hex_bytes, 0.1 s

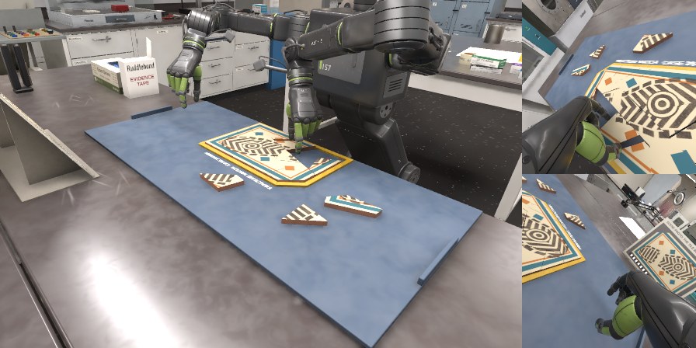R -195 316 975, 0 100 -1, -37 -1 -93, 30, tips 15 15 125, 15 78 125, 6 44 74, -10 40 66, -22 39 60. L 96 369 824, -3 99 14, -19 -14 97, 30, tips 15 -18 124, 15 -81 126, 6 -46 63, -10 -43 56, -22 -42 51. Base. Camera 399, 1 49 87, 100 -2 0

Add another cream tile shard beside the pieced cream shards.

8058037FF800800800AFB80080080080080080080080080080080080080080080080582480680080080092A80080F7FF800800800800800800800800800800800800800800800
